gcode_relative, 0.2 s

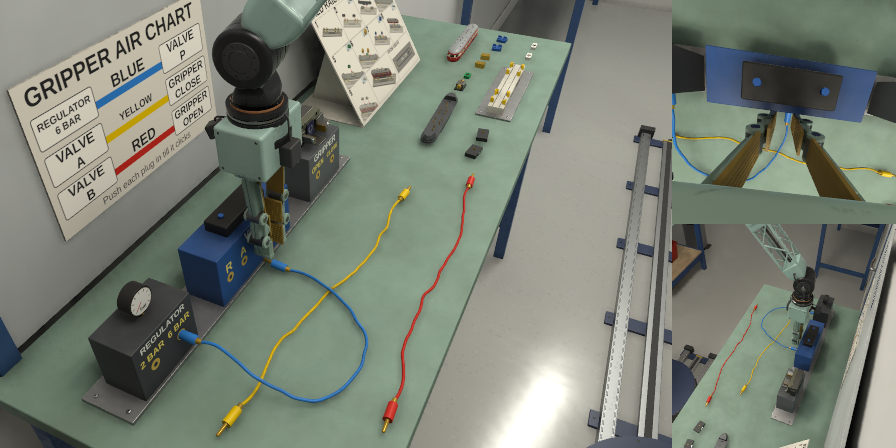R 681 -555 82, 0 -1 -100, -78 -63 1, 30. Base. Camera 916 181 750, -34 -69 -64, -90 44 0

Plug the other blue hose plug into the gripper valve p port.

G91 G1 X-11.2 Y4.3 Z-6.0 A-0.2 B-0.5 C-0.5 S32.7
